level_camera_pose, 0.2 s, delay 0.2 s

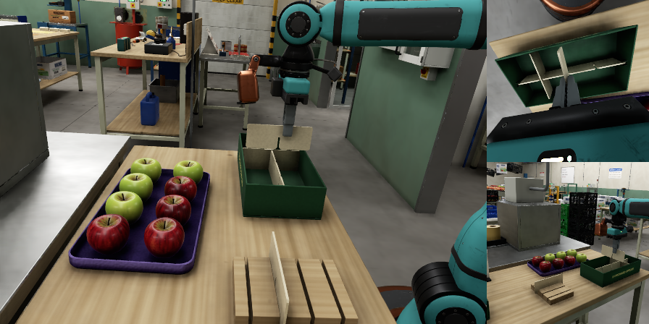R 118 239 776, 1 100 0, 6 0 -100, 2. Camera 1238, 3 39 92, 100 -8 0
R529560444501600500506500400002

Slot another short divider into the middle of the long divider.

R529561445501600500506500400000
